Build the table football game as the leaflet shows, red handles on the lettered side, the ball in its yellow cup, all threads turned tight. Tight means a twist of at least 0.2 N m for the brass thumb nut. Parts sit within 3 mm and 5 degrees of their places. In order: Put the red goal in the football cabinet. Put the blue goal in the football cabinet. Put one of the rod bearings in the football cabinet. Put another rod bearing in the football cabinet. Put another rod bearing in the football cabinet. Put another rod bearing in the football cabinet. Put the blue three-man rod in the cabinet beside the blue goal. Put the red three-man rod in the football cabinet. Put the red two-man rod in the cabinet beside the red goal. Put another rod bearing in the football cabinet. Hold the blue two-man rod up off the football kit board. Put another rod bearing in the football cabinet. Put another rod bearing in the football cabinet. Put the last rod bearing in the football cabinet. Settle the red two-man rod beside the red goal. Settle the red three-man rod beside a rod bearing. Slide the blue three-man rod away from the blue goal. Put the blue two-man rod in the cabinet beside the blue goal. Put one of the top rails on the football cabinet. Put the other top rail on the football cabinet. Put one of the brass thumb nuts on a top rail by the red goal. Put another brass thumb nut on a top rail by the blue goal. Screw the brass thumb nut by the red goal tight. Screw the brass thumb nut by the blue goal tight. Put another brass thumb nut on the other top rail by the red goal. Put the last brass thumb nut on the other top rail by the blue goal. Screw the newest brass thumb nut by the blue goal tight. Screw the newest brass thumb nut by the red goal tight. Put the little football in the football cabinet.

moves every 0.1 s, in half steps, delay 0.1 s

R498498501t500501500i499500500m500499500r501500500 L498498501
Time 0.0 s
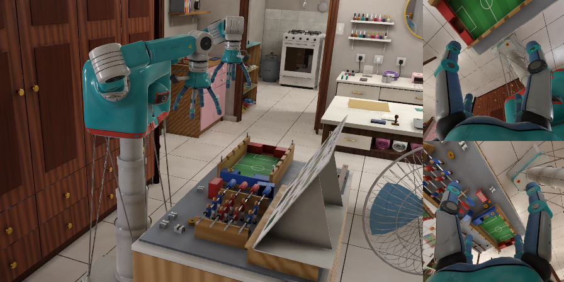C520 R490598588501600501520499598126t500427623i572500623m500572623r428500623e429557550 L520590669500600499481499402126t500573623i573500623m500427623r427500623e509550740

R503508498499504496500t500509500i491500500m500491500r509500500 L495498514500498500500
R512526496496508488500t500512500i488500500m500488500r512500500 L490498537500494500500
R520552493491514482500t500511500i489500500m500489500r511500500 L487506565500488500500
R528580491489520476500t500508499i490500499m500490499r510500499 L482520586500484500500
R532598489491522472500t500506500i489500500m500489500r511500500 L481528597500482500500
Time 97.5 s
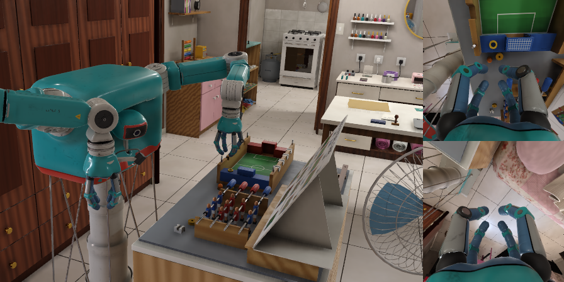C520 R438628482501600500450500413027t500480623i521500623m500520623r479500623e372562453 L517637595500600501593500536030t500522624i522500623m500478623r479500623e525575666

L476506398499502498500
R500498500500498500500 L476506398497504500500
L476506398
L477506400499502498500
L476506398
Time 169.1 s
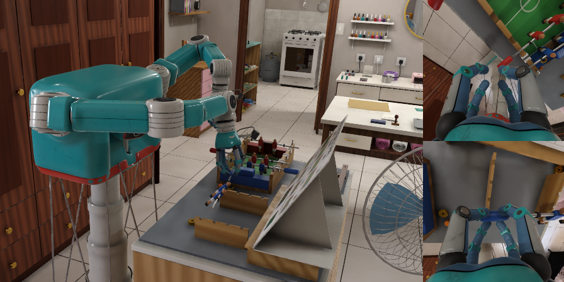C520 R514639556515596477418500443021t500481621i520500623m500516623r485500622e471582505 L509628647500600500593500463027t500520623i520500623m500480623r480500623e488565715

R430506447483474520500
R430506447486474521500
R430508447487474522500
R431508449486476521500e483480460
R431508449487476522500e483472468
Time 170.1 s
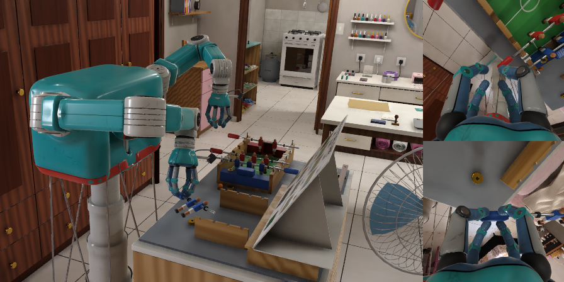C520 R478644528495590457460459418021t500481621i520500623m500516623r485500622e462575485 L509628647500600500593500463027t500520623i520500623m500480623r480500623e488566715

R435512451491478524500
R443510458494478522500
R460506470496476521500
R478504484500472520500
R490504493502470519500
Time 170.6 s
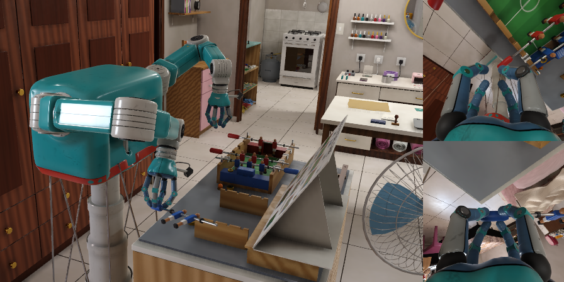C520 R464647517487585450488448415021t500481621i520500623m500516623r485500622e457575478 L509628647500600500593500463027t500520623i520500623m500480623r480500623e488566715

R493502498502470519500
R494502499503470518500
R497502500503472518500
R497502500503472518500
R498500501506470518500
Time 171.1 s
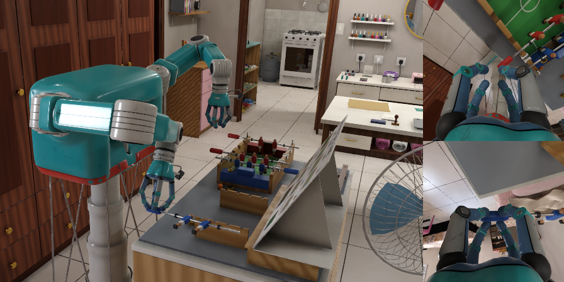C520 R463649516486585449521452415021t500481621i520500623m500516623r485500622e457576478 L509628647500600500593500463027t500520623i520500623m500480623r480500623e488566715

R500500500505470516500
R500500500504474515500
R498500501502484509500
hold
hold
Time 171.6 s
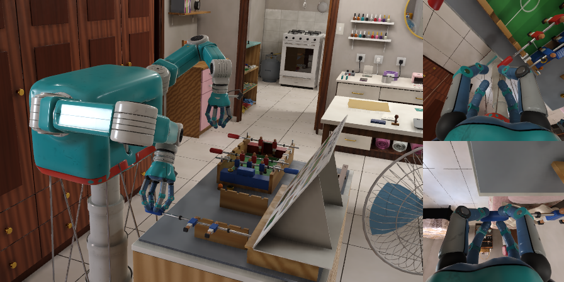C520 R463649516486585449545459420021t500481621i520500623m500516623r485500622e457577478 L509628647500600500593500463027t500520623i520500623m500480623r480500623e488566715

L502488483500496500500t500504500i503500500m500496500r497500500
L508480461500490500500
L516482435500482497500t500503500i503500500
L521490414499476496500
L522494403496474495500e590520420
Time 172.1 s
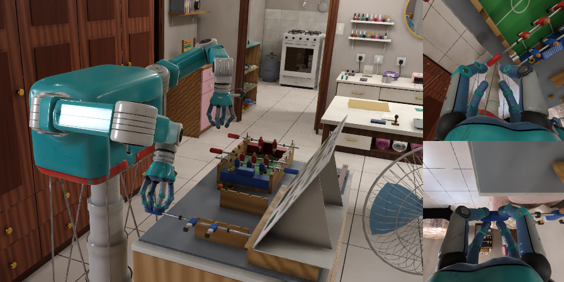C520 R463649516486585449544459420021t500481621i520500623m500516623r485500622e457577478 L512625636501600500596499472034t500524623i523500623m500476623r477500623e497568710

L522494403496474495500e580514410
L521496402498474497500e572512406
L521500402498472497500
L522500403496472495500
L521504404496474495500
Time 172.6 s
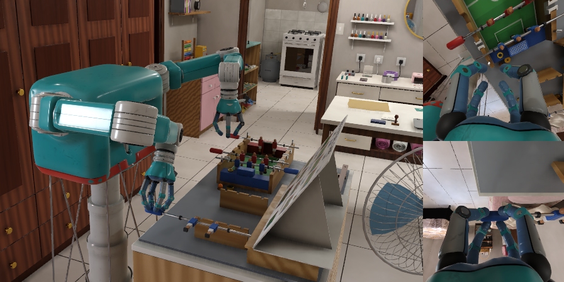C520 R463649516486585449544459420021t500481621i520500623m500516623r485500622e457577478 L518625609504600498600496497035t500524623i524500623m500476623r477500623e518572686

L518514411496474495500
L517526422496474495500
L511542449498478497500
L505554474497482500500
L500562490497484500500
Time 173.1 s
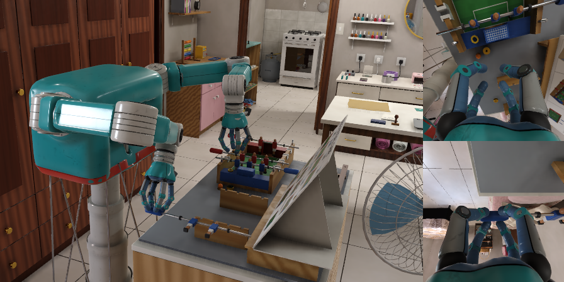C520 R463649516486585449544459420021t500481621i520500623m500516623r485500622e457577478 L523632590507600498598493520035t500524623i524500623m500476623r477500623e526577664

L499564498499486498500
L497564500499488498500
L497564502497488500500
L497564502498488501500e500532497
L497562502498488501500
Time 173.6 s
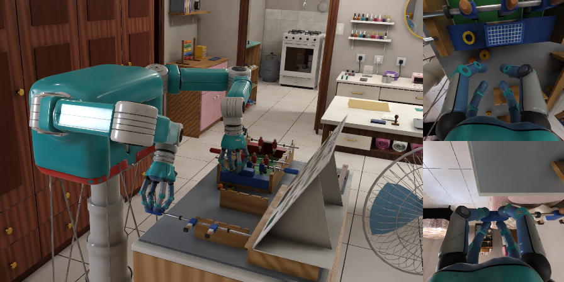C520 R463649516486585449544459420021t500481621i520500623m500516623r485500622e457577478 L523650589508600497594494532035t500524623i524500623m500476623r477500623e527588662

L497548500499490498500
Rt500521488i462501471m500463469r532501474 L498536501499494498500
L498518501
L498504501500498500500
hold
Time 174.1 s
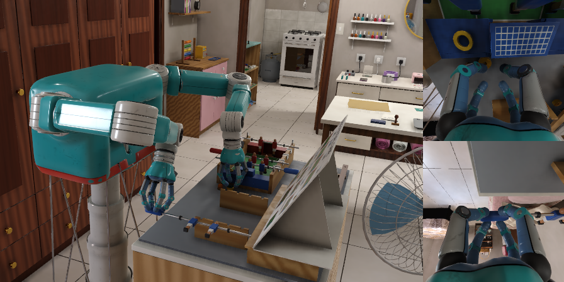C520 R463649516486585449544459420021t500481621i520500623m500516623r485500622e457577478 L523661589508600497592494538035t500524623i524500623m500476623r477500623e527594662

hold
hold
L499506498
L500514497
L500516497
L499512498
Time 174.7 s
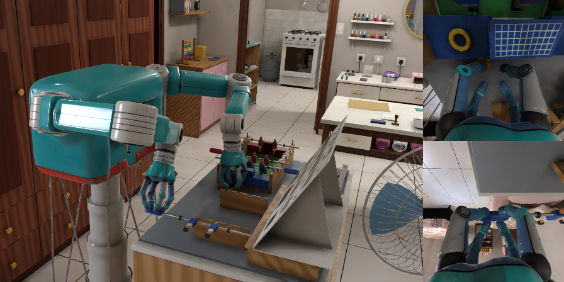C520 R463649516486585449544459420021t500481621i520500623m500516623r485500622e457577478 L523663588508600497592494538035t500524623i524500623m500476623r477500623e527595661

L498512501
L499510498
L503506490
L507504480
L512506473i502500502
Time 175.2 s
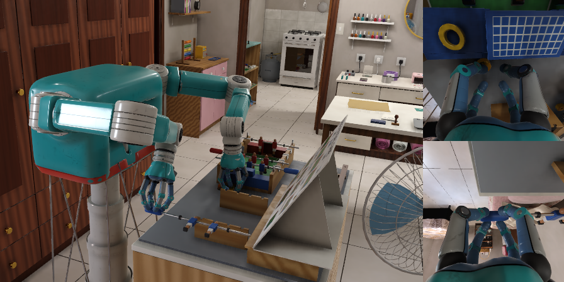C520 R463649517486585449544459420021t500481621i520500623m500516623r485500622e457577478 L523665587508600497592494539035t500524623i522500622m500476623r477500623e527597659

L512502473499502498500
L508498474
L508496474
L509496476
L507494480i500500499
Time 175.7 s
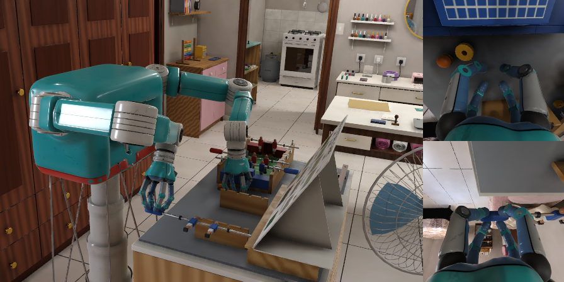C520 R463649516486585449544459420021t500481621i520500623m500516623r485500622e457577478 L527666580508600497592494538035t500524623i524500624m500476623r477500623e527598653

L503486488
L500478497
L500476500
L498480501
L498486501
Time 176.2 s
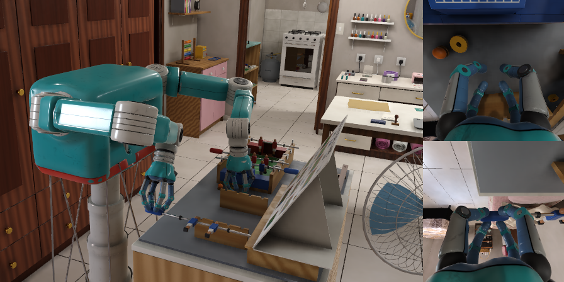C520 R463649516486585449544459420021t500481621i520500623m500516623r485500622e457577478 L528662577508600496592494538035t500524623i524500623m500476623r477500623e527597650

hold
hold
hold
L494500509501500502500t500509500i509500500m500492500r491500500
L492500516501498504500t500513500i513500500m500487500r487500500
L490502520502498506500r488500500
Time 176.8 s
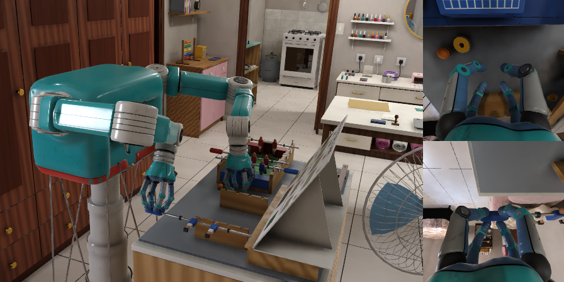C520 R463649516486585449544459420021t500481621i520500623m500516623r485500622e457577478 L527662578507600497592494538042t500528623i527500623m500473623r473500623e527596651

L490502520502500506500
L490502520502500506500
L490500517502500506500
Ri462501471m499463468r532501474 L490500517502500506500
L492500516504500505500t500504500i504500500m500496500r496500500
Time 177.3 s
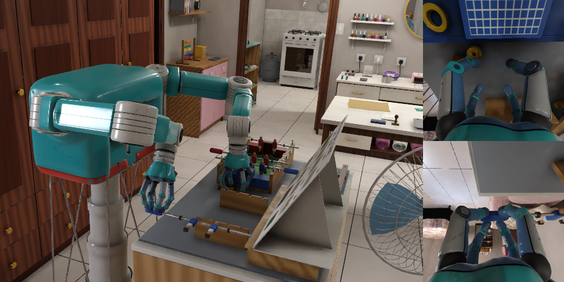C520 R463649516486585449544459420021t500481621i520500623m500516623r485500622e457577478 L525663583502600499592499538060t500537623i537500623m500463623r464500623e527596655

L494500512t500513500i513500500m500488500r487500500
Lt500520500i520500500m500480500r479500500
Lt500518500i519500500m500481500r481500500
hold
hold
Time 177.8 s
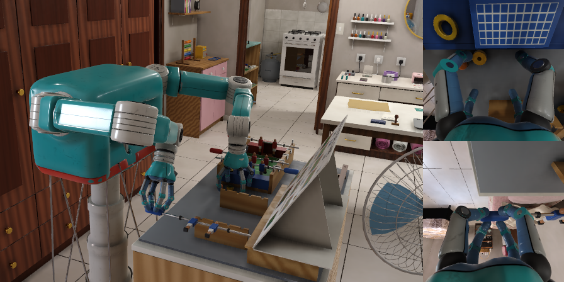C520 R463649516486585449544459420021t500481621i520500623m500516623r485500622e457577478 L524663585500600500592500538099t500556624i555500623m500445623r444500624e527597657

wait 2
Rt500521489i462501471m499463468r532501474
Ri462501471m499463468r532501474
Ri462501471m499463468r532501474
Ri462501471r532501474 L498506501
Rt500521488i462501471m499463467r532501474 L498518501
Ri462501471m499463467r532501474 L498524501
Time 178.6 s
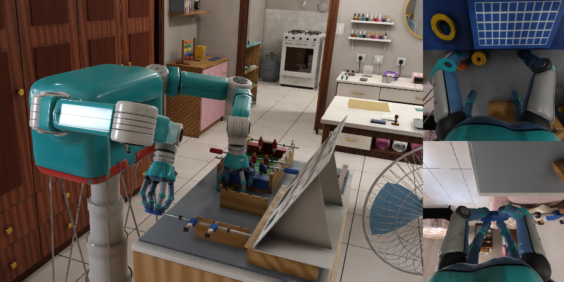C520 R463649516486585449544459420021t500481621i520500623m500516623r485500622e457577478 L524664585500600500592500538105t500559623i559500623m500441623r441500623e527597656

Ri462501471m499463467r532501474 L499520498
Ri462501471m499463467r532501474 L503510490
Ri462501471m499463467r532501474 L507502482
Ri462501471m499463467r532501474 L509498478
Ri462501471m499463467r532501474 L510498477r499500500
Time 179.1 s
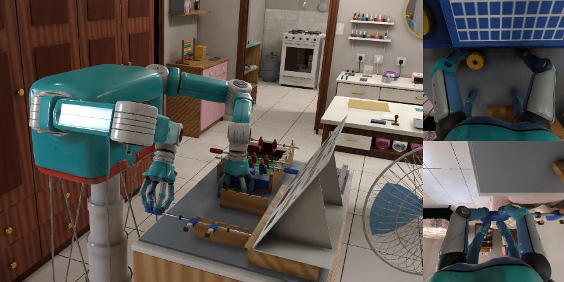C520 R463649516486585449544459420021t500481621i520500623m500516623r485500622e457577478 L525668583500600500592500538105t500559623i559500623m500441623r442500623e527600654

Ri462501471m499463467r532501474 L512498479
Ri462501471m499463467r532501474 L510498480
Ri462501471m499463467r532501474 L509498478
Ri462501471m499463467r532501474 L509498478
Ri462501471m499463467r532501474 L506488485r499500500
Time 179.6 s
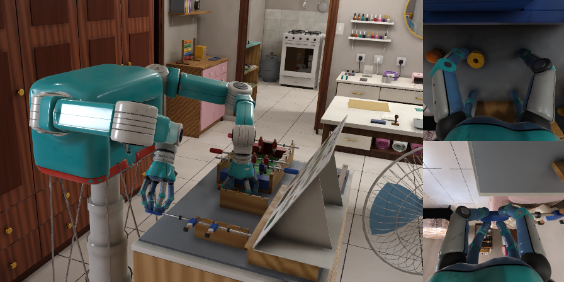C520 R463649516486585449544459420021t500481621i520500623m500516623r485500622e457577478 L528668577500600500592500538105t500559623i559500623m500441623r441500623e526600648

Ri462501471m499463467r532501474 L504478492
Ri462501471m499463467r532501474 L502468499
Ri462501471m499463467r532501474 L497466502
Ri462501471m499463467r532501474 L497476502
Ri462501471m499463467r532501474
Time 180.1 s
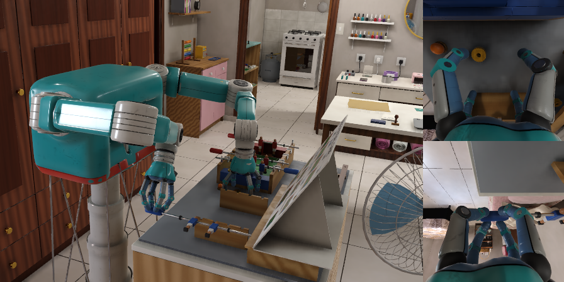C520 R463649516486585449544459420021t500481621i520500623m500516623r485500622e457577478 L529662575500600500592500538105t500559623i559500623m500441623r441500623e527598647

Ri462501471m499463467r532501474
Ri462501471m499463467r532501474
R498496504502498499500i462501471m499463467r532501474 L498494501
R500496523502494499500i462501471m499463467r532501474 L498480501
R502496546500490497500i462501471m499463467r532501474e529486548 L498462504e503476508
R505496569499484498500i462501471m499463467r532501474e541474574 L499452516500496500500e503468518
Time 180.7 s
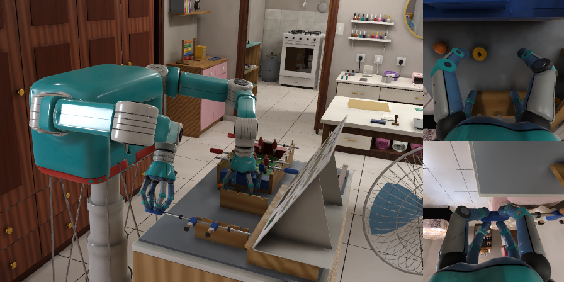C520 R463649518487585449546460421021t500481621i520500623m500516623r485500622e458577479 L529661575500600500592500538105t500559623i559500623m500441623r441500623e527596647

R507496582499480498500i462501471m499463467r532501474e543486583 L498448531500492500500
R513506583500480497500i462501471m499463467r532501474e537506580 L497440550500488500500
R521520574502482499500i462501471m499463467r532501474 L498436567500484500500
R537536555502486499500i462501471m499463467r532501474 L499436576500482500500
R551544534503488498500i462501471m499463467r532501474 L498438577498482501500
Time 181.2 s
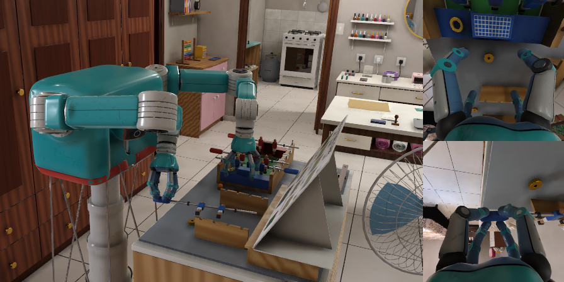C520 R467652538496585448558459429021t500481621i520500623m500516623r485500622e468576499 L529646585500600500589500546105t500559623i559500623m500441623r441500623e527587658

R565536513503486498500i462501471m499463467r532501474 L498444574500484500500
R576520501504484499500i462501471m499463467r532501474 L498452567501488502500
R582506493506484498500i462501471m499463467r532501474 L497470550501502502500
R584500489506486498500i462501471m499463467r532501474 L497486530500518500500
R583496487504486499500i462501471m499463467r532501475 L498498514500528500500
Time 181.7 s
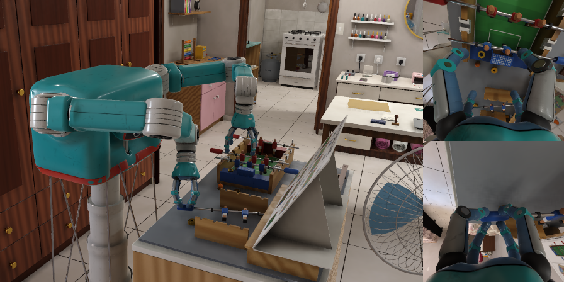C520 R485660542503587451567462436021t500481621i520500623m500516623r485500622e470582504 L529634604500600499584500555105t500559623i559500623m500441623r441500623e523579676

R583496487504484499500i462501471m499463467r532501475 L498502504500530500500
R582496489505484496500i462501471m499463467r532502475 L498502501500518500500
R582498489503484498500i462501471m499463467r532502475 L500500500500506500500
R580498490504484499500i462501471m499463467r532502475
R574496489503486498500i462501471m499463467r532502475
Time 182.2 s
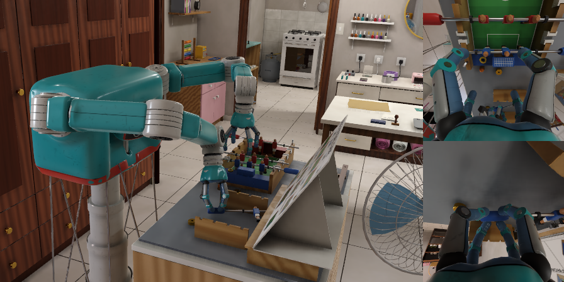C520 R508660539509589456575464444021t500481621i520500623m500516623r485500622e471583505 L529634605500600499592500539105t500559623i559500623m500441623r441500623e522580678

R554496492503490498500i462501471m499463467r532502475
R531496494502492499500i462501471m499463467r532502475
R512496499i462501471m499463467r532502475 L496496501
Ri462501471m499463467r532502475
R498496501500500497500i462501471m499463467r532502475
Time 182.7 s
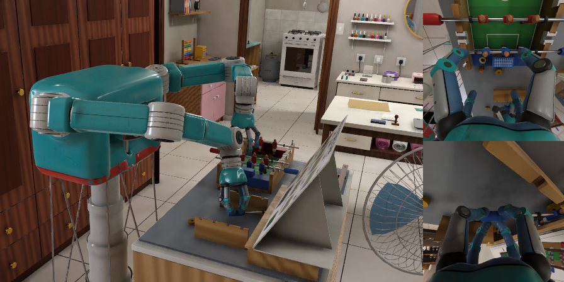C520 R521660537513590459580466450021t500481621i520500623m500516623r485500622e471585507 L529634605500600499592500539105t500559623i559500623m500441623r441500623e522580678

Ri462501471m499463467r532502475
Ri462502471m499463467r532502475
R498496501502500499500i462502471m499463467r532502475
R497500500514502502500i462502471m499463467r532502475
R496506498526502505500i462502471m499463467r532502475
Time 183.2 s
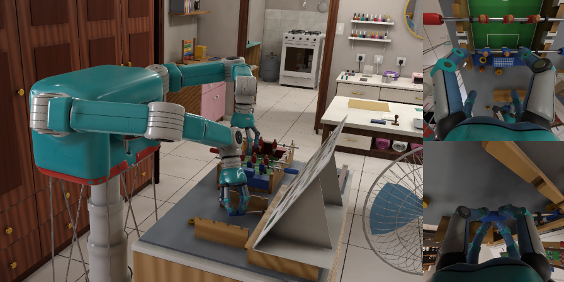C520 R521660537513590459579466450021t500481621i520500623m500516623r485500622e471585507 L529634605500600499592500539105t500559623i559500623m500441623r441500623e522580678

R495508494530502507500i462502471m499463467r532502475
R495508494528500507500i462502471m499463467r532502475
R488504497517500502500i462502471m499463467r532502475
R477500500i462502471m499463467r532502475
R470496500i462502471m499463467r532502475
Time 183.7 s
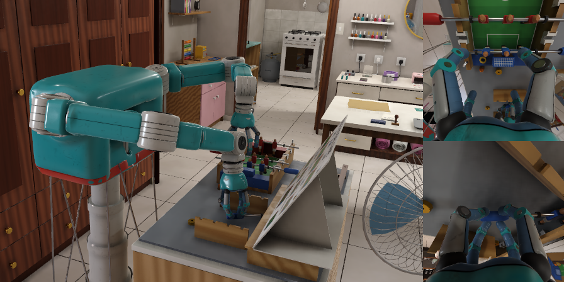C520 R520663536508598480580482443021t500481621i520500623m500516623r485500622e468588496 L529634605500600499592500539105t500559623i559500623m500441623r441500623e522580678

R466496498500502500500i462502471m499463467r532502475
R462496499i462502471m499463467r532502475
R456498501501502502500t500523486i463500472m500464471r533500473
R448498501501502502500
R444498502500504500500
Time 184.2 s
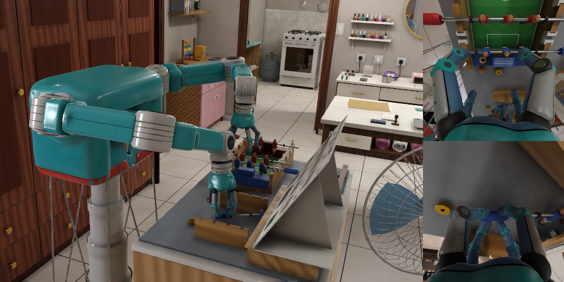C520 R510663536508598481580482442021t500481621i520500623m500516623r485500622e466586491 L529634605500600499592500539105t500559623i559500623m500441623r441500623e522580678

R442498503t500520488i465500476m500467475r530500477
R444498502498502501500t500519489i466500477m500468476r529500478
R444496502500504503500t500515492i471500482m500473482r524500483
R444496502t500518490i468500479m500470478r527500480
R444496505500502500500t500520488i465500475m500467475r530500477
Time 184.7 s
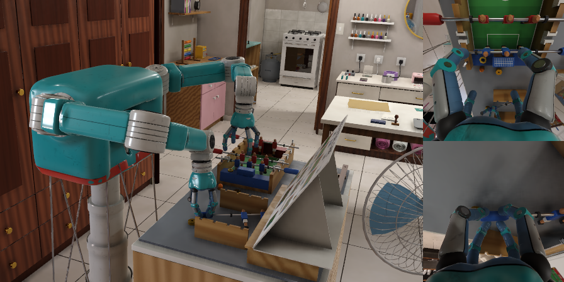C520 R496663536507598480578482440021t500481621i520500623m500516623r485500622e463584486 L529634605500600499592500539105t500559623i559500623m500441623r441500623e522580678

R445498504500502500500t500523486i463500472m500464471r533500473
R452498503500502500500
R464496502499502498500
R482492503486502498500
R499490506474500495500
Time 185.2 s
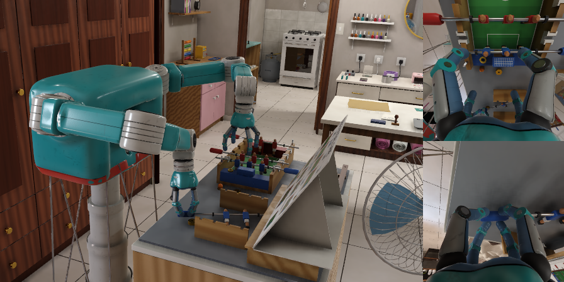C520 R483663537507598480577482438021t500481621i520500623m500516623r485500622e461584483 L529634605500600499592500539105t500559623i559500623m500441623r441500623e522580678

R502490509469500496500
R500490507469500496500
R498492504480500497500
hold
hold
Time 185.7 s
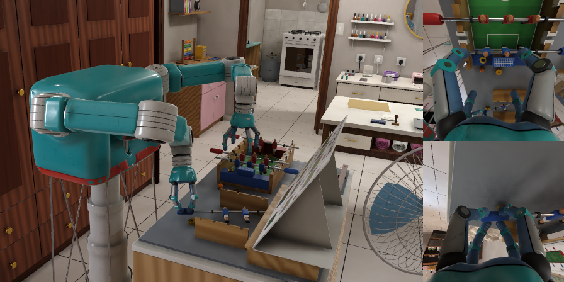C520 R483661538510590458576466444021t500481621i520500623m500516623r485500622e467581495 L529634605500600499592500539105t500559623i559500623m500441623r441500623e522580678

hold
R514498499502502499500
R532498496502504499500
R554496492502508499500
R571496491500512497500
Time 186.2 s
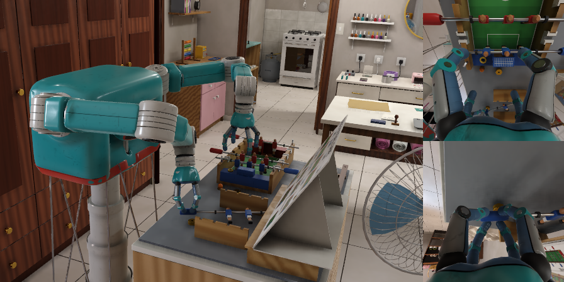C520 R486661537509590458575466443021t500481621i520500623m500516623r485500622e468581495 L529634605500600499592500539105t500559623i559500623m500441623r441500623e522580678

R580496490500512497500
R580496490502512499500
R580496490502514499500
R580498490500514497500
R582496489500512497500
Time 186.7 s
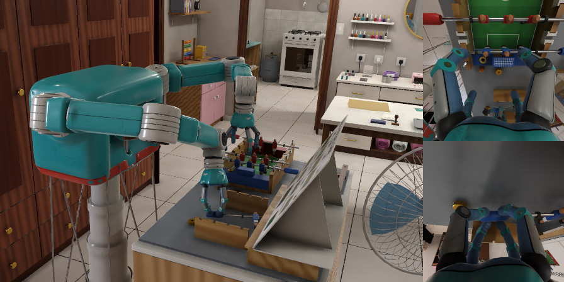C520 R507661534504591458567467434021t500481621i520500623m500516623r485500622e469584500 L529634605500600499592500539105t500559623i559500623m500441623r441500623e522580678

R582496489500512497500
R574496489499512498500
R566496491499510498500
R548496494500506497500
R526496495500504497500
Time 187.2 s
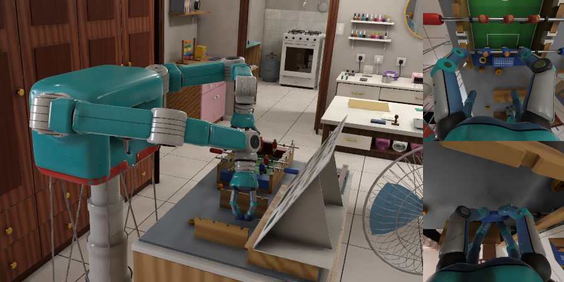C520 R528661532499591458559467427021t500481621i520500623m500516623r485500622e472590513 L529634605500600499592500539105t500559623i559500623m500441623r441500623e522580678

R510496497
hold
hold
R498496501499500498500
R497496500502500499500
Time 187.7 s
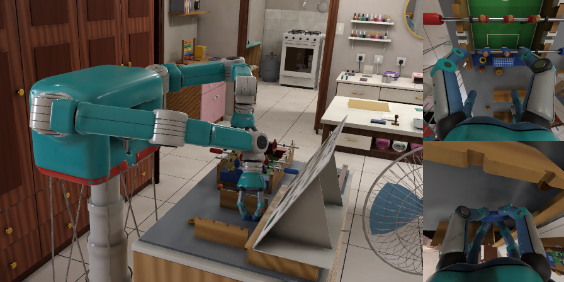C520 R532661531499591458558467426021t500481621i520500623m500516623r485500622e473592517 L529634605500600499592500539105t500559623i559500623m500441623r441500623e522580678

R497500500513500498500
R498504497525500496500
R498504497531502494500
R496502498528502494500
R487500502518500497500
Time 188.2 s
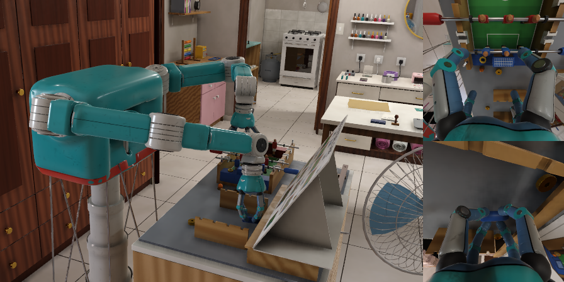C520 R532662531501597475557479420021t500481621i520500623m500516623r485500622e471592509 L529634605500600499592500539105t500559623i559500623m500441623r441500623e522580678

R476498505
R468498507
R463498508t500522487
R460496510
R457496512
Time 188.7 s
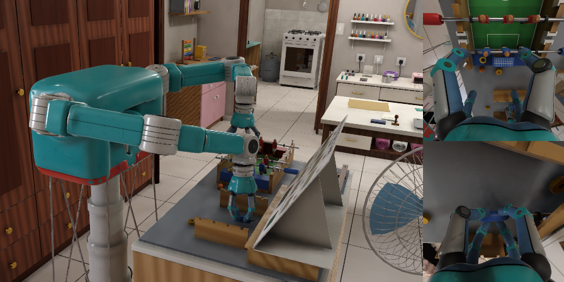C520 R524663533502598480557483419021t500481621i520500623m500516623r485500622e469590500 L529634605500600499592500539105t500559623i559500623m500441623r441500623e522580678

R450496513
R445496514500502500500
R441498515
R441498515
R441496515
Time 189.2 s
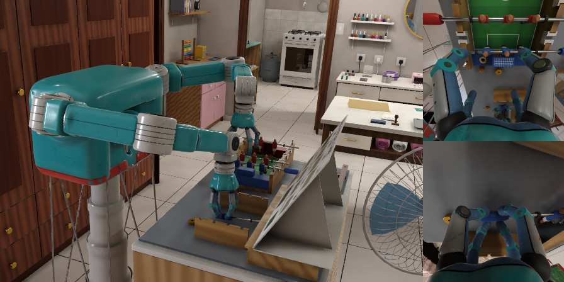C520 R510663536502598480556482419021t500481621i520500623m500516623r485500622e467588493 L529634605500600499592500539105t500559623i559500623m500441623r441500623e522580678

R442496516
R441498515
R441498515501500502500
R441498515
R441496515
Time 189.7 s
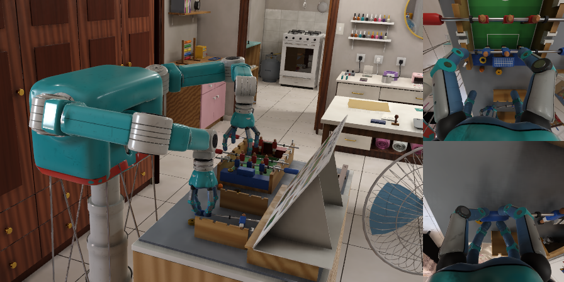C520 R495663540502598480556483419021t500481621i520500623m500516623r485500622e465586488 L529634605500600499592500539105t500559623i559500623m500441623r441500623e522580678

R439496516
R442498516500502500500
R442498516
R442498516
R450496513
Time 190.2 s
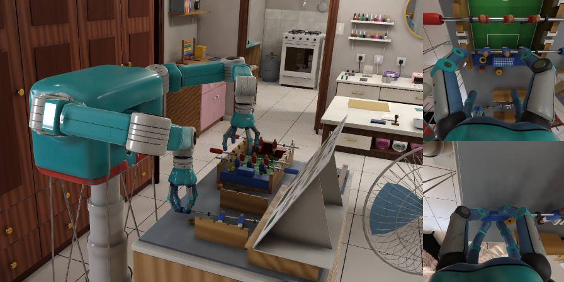C520 R479663543502598480555483419021t500481621i520500623m500516623r485500622e464586487 L529634605500600499592500539105t500559623i559500623m500441623r441500623e522580678

R460496510498500501500
R480494507487500502500
R498492507472500503500
R505490506468500504500
R502490506471500504500e523486563
